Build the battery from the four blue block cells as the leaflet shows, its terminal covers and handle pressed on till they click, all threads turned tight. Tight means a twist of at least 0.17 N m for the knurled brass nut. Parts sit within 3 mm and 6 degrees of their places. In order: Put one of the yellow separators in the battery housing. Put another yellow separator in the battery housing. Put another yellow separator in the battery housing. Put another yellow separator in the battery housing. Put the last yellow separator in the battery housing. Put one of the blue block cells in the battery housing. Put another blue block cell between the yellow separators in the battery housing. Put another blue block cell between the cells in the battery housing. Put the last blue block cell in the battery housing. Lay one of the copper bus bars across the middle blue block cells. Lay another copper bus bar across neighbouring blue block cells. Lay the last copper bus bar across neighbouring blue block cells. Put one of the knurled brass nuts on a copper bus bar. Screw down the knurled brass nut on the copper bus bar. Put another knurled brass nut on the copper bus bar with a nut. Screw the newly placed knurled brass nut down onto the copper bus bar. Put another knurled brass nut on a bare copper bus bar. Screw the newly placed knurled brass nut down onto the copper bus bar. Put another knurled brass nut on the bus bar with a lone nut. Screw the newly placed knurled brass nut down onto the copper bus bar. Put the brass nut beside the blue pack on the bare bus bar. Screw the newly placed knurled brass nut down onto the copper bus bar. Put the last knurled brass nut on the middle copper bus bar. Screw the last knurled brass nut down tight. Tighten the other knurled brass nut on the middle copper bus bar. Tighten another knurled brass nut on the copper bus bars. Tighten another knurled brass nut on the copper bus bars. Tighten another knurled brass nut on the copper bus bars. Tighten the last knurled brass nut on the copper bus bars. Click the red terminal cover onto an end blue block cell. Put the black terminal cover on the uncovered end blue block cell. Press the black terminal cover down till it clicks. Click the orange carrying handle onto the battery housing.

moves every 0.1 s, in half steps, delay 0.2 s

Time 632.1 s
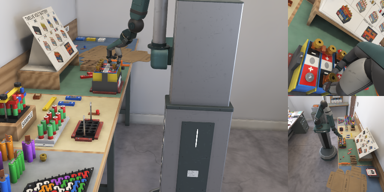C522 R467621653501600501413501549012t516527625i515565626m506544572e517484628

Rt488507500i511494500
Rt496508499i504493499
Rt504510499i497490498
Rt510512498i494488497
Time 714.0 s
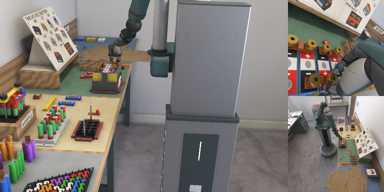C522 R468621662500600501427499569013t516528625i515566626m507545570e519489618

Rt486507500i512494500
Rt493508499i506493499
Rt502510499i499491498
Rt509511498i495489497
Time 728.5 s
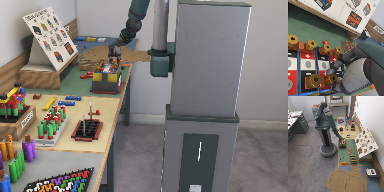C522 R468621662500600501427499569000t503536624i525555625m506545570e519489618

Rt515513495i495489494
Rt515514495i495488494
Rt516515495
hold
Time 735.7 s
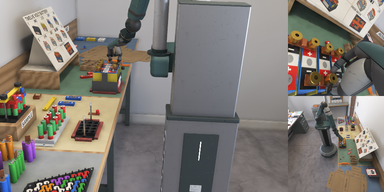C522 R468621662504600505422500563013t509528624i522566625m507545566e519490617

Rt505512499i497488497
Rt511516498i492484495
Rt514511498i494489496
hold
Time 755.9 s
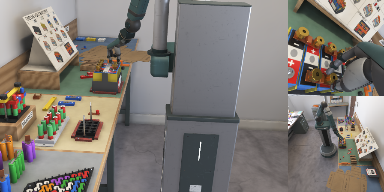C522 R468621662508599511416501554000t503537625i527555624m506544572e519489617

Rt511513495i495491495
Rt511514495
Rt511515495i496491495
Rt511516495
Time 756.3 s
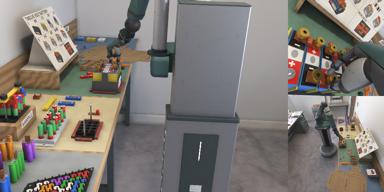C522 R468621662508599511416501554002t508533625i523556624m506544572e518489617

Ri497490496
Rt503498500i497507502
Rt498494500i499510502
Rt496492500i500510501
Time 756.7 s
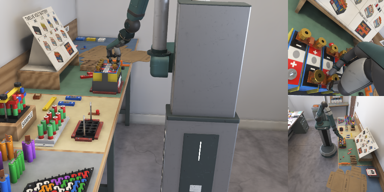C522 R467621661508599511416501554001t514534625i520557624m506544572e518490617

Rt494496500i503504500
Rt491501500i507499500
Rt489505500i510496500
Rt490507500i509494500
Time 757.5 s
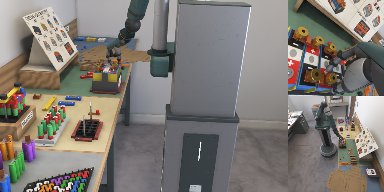C522 R468621663508599511416501554004t500533625i531561625m506544572e519489617

Ri495491497
hold
hold
Rt514511498i496491496
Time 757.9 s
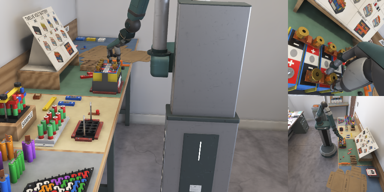C522 R468621662508599511416501554000t503536625i526556624m506544572e519489617

hold
Ri496491496
Rt510513497i496491496
Rt510513496
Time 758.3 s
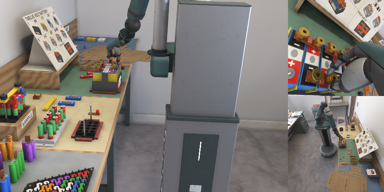C522 R468621662508599511416501554001t508534626i525556625m506544572e518489617

Rt507516495i497489495
Rt503511497i498495497
Rt498501499i502504500
Rt496496500i503508501
Rt498496500i501508501
Rt502496500i496507501
Rt507496500i492505500
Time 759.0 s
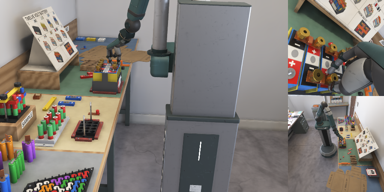C522 R468621662508599511416501554005t506532625i526560624m506544572e518490617

Rt509497500i491503500
Rt499500500i501500500
Rt501499499i498500500m500500502
Rt503499499i497500500m500499503
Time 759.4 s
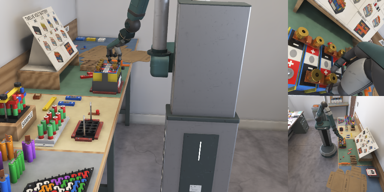C522 R468621662508599511416501554013t511527625i519568625m506544572e519489617

Rt505498499i497500500
R500498500504494498500t503498500i498500500m500500501
R499498499508486497500i499500500
R500498497510486495500
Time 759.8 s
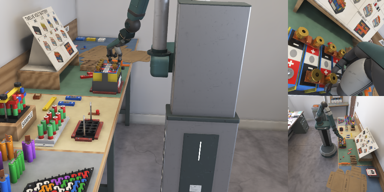C522 R468621662508599511416501554014t514527624i516568625m506543574e519489617

hold
R500500500
hold
Rt500501500
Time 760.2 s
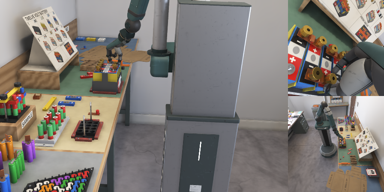C522 R468621662509598517412500548016t515525624i515568625m506543574e518489617

Rt501505500i500496500
hold
Rt500504500i500495500
Rt500499500i500495500
Ri500495500
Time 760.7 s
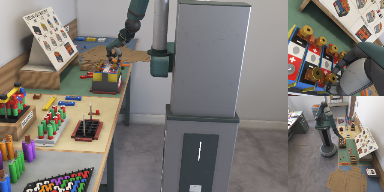C522 R468621662509598517412500548010t515529624i516565625m506543574e518489617

Rt500501500i500499500
Rt501507499i501494498m500500499
Rt501510498i501492497m500500497
Rt500507498i501494498
Rt500508498i501493498m500500497
Ri501492498m500500497
Rm500500497
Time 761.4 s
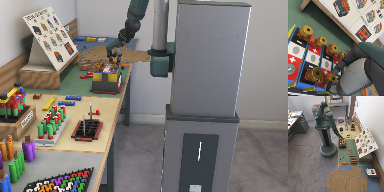C522 R468621662509598517412500548008t515530624i516562625m506544571e518489617

Rm500500497
Rt501509498m500500497
Ri501491498m500500497
Ri501491497m500500497
Rm500500497
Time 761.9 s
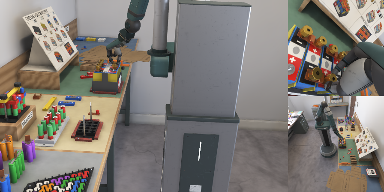C522 R468621662509598517412500548008t515530624i516562625m506544567e518489617

Rt501510498i502490497
Rt501510497m500501498
Rt501511497
hold
Ri501489496
Rt501511497
hold
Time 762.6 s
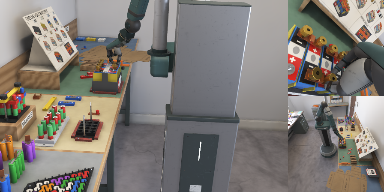C522 R468621662509598517412500548008t515530624i516561625m506545563e518489617

Rt501512497i501488497
Rt502518495i503483494
Rt501507498i502493498m500500501
Rt500495500i500505500m500500502
Rt498495500i501505500m500500503
Rt493497500i506502500m500500503
Rt488502500i511498500
Rt487506500i512494500m500500502
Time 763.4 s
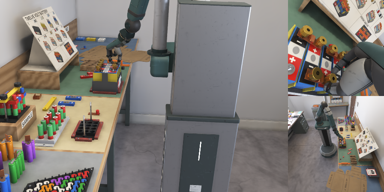C522 R468621662509598517412500548013t514527624i517565625m506545565e518489617

Rt492508500i507493500
Rt501510499i500490498m500500502
Rt510514499i494486496
Rt513516497i493485494
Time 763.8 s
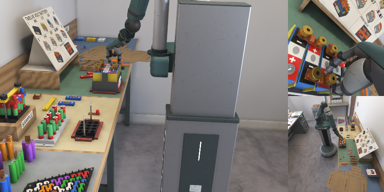C522 R468621662509598517412500548004t501533625i530559625m506545567e518489617

Rt514510499i494490496
hold
Rt514511497i494490495
Rt514513496m500500501
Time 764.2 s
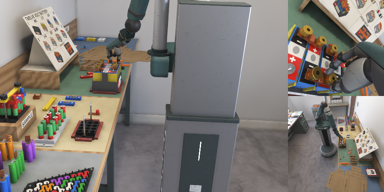C522 R468621662509598517412500548001t504534625i526555625m506545569e518489617

Rt511515495i495489495
Rt510516494
Rt510516494i496488495
Rt510517494i497488495
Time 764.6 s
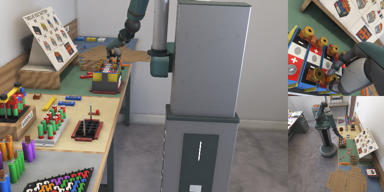C522 R468621661509598517412500547003t511532625i522556625m506545569e518489616

Rt506516494
Rt500495500i497506501
Rt501492500i497509501
Rt500492500i497509500
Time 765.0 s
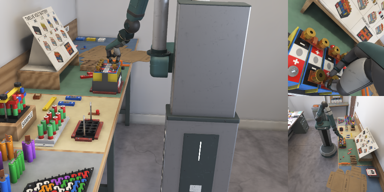C522 R467621661510598517412500547002t516534624i518556624m506545569e518489616

Rt495496500i503504500
Rt489501500i510500500
Rt485505500i513496500
R500500500t487507500i511494500
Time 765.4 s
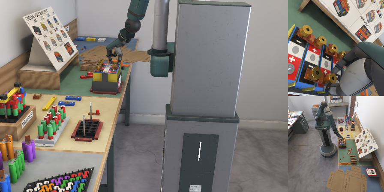C522 R468621663509598517412500548014t516526624i516565625m506545570e518489617

Rt496509500i503492499
Rt506513499i496487497
Rt512516498i492484495
R501500501t515511499i494489497
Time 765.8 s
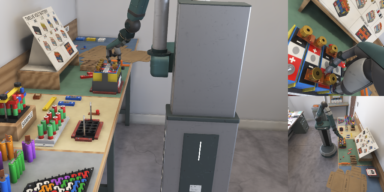C522 R468621662509598517412500548002t501534624i529558625m506545570e518489617

Ri495491496
Rt514511497
Rt514512496i495490495
Rt514514495
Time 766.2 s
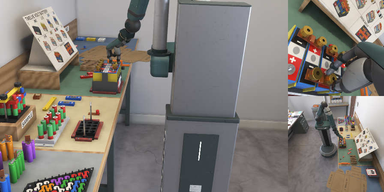C522 R468621662509598517412500548001t504534625i525555625m506545570e518489617

Ri495489495
Rt511516494
Rt510517494i496488495
hold
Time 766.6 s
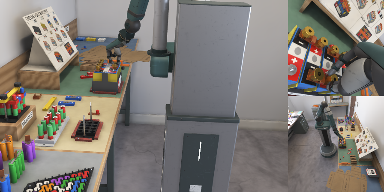C522 R467621661509598517412500547004t510532625i521556625m506545570e518489616

Rt500496500i496505501
Rt501494501i497508501
Rt501492500i498510500
Rt497495500i501505500
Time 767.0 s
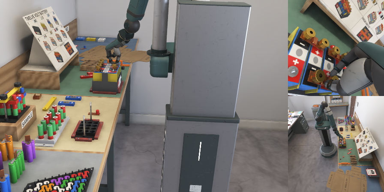C522 R467621661509598517412500547004t517532624i517558625m506545570e518489616

Rt491499500i507501500
Rt486504500i512497500
R500500500t486507500i513493500
Rt493508500i507492500
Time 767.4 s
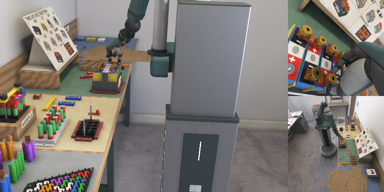C522 R468621662509598517412500548014t511527625i520565625m506545570e518489617

Rt503511499i499489498
Rt510514498i492485495
Rt512516497i492485494
R500498500t514510498i495490496
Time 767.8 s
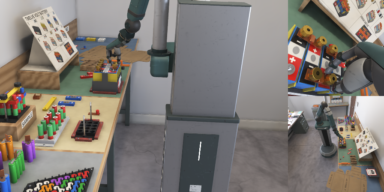C522 R468621662509598517412500548000t502535625i528555624m506545570e518489617

Ri496491496
Rt514511498i495491496
Rt514512497i495490495
Ri495490495
Rt510514495
